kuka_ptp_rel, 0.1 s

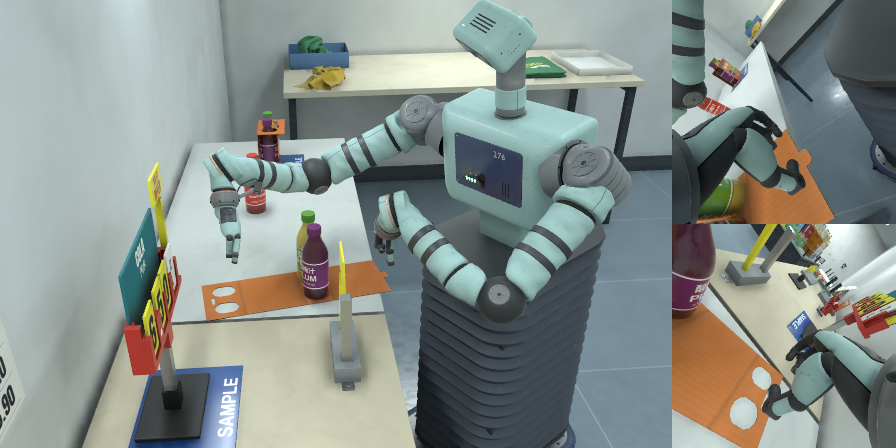R joints 53 41 -6 73 104 -108 -14, 606 -282 105, 4 -2 -100, 46 89 0, 26, tips 13 13 91, 13 66 92, 6 36 62. L joints 58 9 -57 106 93 -94 6, 284 -138 45, 0 0 -100, 39 92 0, 24, tips 13 -14 91, 13 -65 91, 5 -37 62. Torso joints 221. Base. Camera 1177 826 823, -54 -70 -46, -79 62 -2

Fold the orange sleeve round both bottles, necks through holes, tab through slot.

R: PTP_REL {A1 0.77, A2 -1.34, A3 0.07, A4 -4.52, A5 -1.56, A6 1.59, A7 -4.99}
R: GRIP(24.1)
